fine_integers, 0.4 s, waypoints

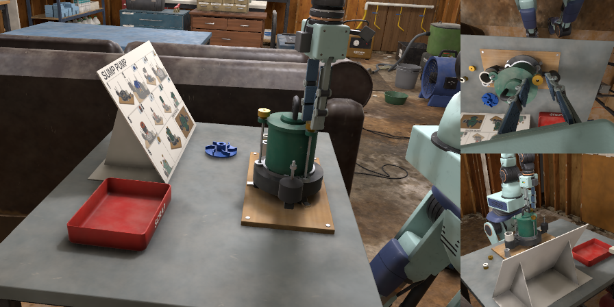R 312 -113 205, 0 0 -100, -12 99 0, 42. Base. Camera 572 711 481, -10 -91 -40, -99 9 5
31236,-11313,20493,-1839,31355,3,4175,0,0,0

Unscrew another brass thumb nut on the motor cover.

31179,-11254,19641,-1977,31321,-28,4175,-5,1,0
